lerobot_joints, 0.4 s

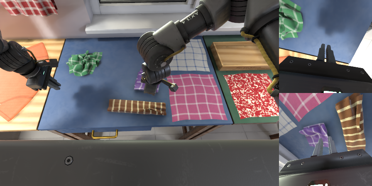R joints 98 0 -120 116 -66 -20 -51, 444 -53 856, 28 0 -96, -93 26 -27, 18. L joints 103 61 -123 119 -60 -4 57, 433 372 877, 7 -13 -99, -100 -4 -7, 7. Torso joints 731. Base. Head 0 62. Camera 115 0 1408, 47 0 -88, 0 -100 0
{"right_j1.pos": 98.1, "right_j2.pos": -0.1, "right_j3.pos": -120.5, "right_j4.pos": 116.1, "right_j5.pos": -65.8, "right_j6.pos": -20.4, "right_j7.pos": -51.0, "right_grip.pos": 16, "left_j1.pos": 103.1, "left_j2.pos": 60.8, "left_j3.pos": -122.8, "left_j4.pos": 119.5, "left_j5.pos": -59.5, "left_j6.pos": -3.7, "left_j7.pos": 57.5, "left_grip.pos": 6, "t1.pos": 731.3, "forward.pos": 0.0, "left.pos": 0.0, "turn_left.pos": 0.0, "pan.pos": -0.1, "tilt.pos": 61.9}

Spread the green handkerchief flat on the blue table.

{"right_j1.pos": 98.6, "right_j2.pos": 4.3, "right_j3.pos": -118.4, "right_j4.pos": 117.3, "right_j5.pos": -67.0, "right_j6.pos": -17.4, "right_j7.pos": -35.8, "right_grip.pos": 15, "left_j1.pos": 103.1, "left_j2.pos": 60.8, "left_j3.pos": -122.8, "left_j4.pos": 119.5, "left_j5.pos": -59.5, "left_j6.pos": -3.7, "left_j7.pos": 57.5, "left_grip.pos": 8, "t1.pos": 731.3, "forward.pos": 0.0, "left.pos": 0.0, "turn_left.pos": 0.0, "pan.pos": -0.2, "tilt.pos": 62.0}
